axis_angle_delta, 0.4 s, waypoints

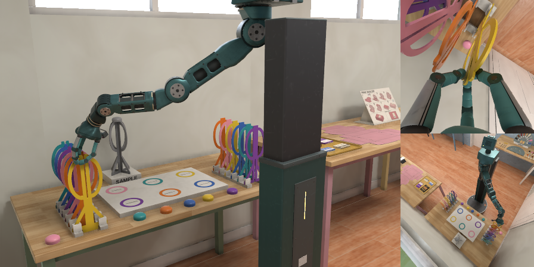R 439 556 1016, 3 42 -91, -100 7 0, 2, tips 0 -12 153, 7 4 151, -7 4 152. Base. Camera -912 999 1416, 78 -59 -22, -61 -79 -2

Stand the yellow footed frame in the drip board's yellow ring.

position: 0.0 -0.1 1.4; rotation: 0.00 0.95 -0.33 0.5; gripper: 2.8; thumb: 0.0 2.8 -1.9; index: -2.9 -1.7 -2.6; middle: 2.8 -1.7 -2.6
base: 0.0 0.0 0.0
